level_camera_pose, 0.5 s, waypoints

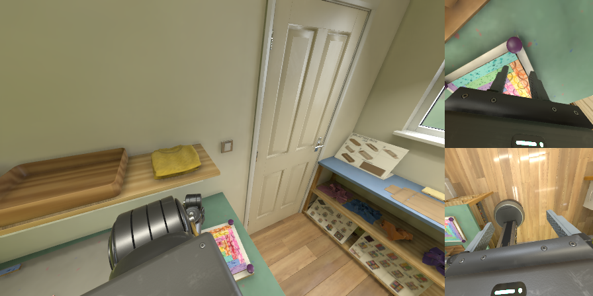R 492 394 -137, 0 100 0, 49 0 -87, 110. L -137 765 503, 0 100 0, 37 0 93, 43. Base. Head 61 28. Camera 848, 0 47 88, 100 0 0
R623599216500600500549500413110 L466691376500600500537500593043 B500500500 E500500

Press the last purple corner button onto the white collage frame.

L518684379500600500510500600043 E499500
